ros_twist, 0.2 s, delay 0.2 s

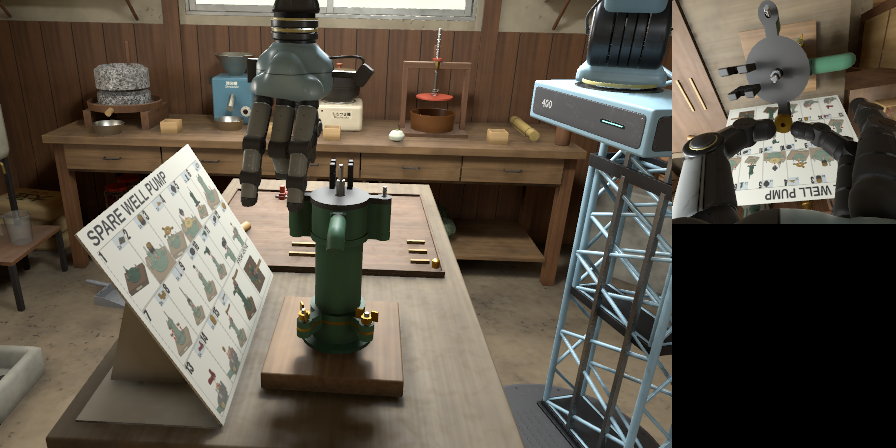R 749 246 1167, 0 0 -100, 45 89 0, 17, tips 0 -22 158, 30 95 176, 0 18 160, -30 95 176. Base. Camera 859 985 1392, -21 -90 -37, -98 21 2

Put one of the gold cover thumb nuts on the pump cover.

twist: {linear: {x: 0.000, y: -0.003, z: -0.013}, angular: {x: 0.00, y: 0.00, z: 0.00}}
gripper: {position: 0.001}
thumb: {thumb_x: 0.000, thumb_y: 0.005, thumb_z: 0.002}
index: {index_x: 0.000, index_y: 0.000, index_z: 0.000}
middle: {middle_x: 0.000, middle_y: -0.006, middle_z: -0.002}
ring: {ring_x: 0.000, ring_y: 0.000, ring_z: 0.000}
cmd_vel: {linear: {x: 0.000, y: 0.000}, angular: {z: 0.00}}
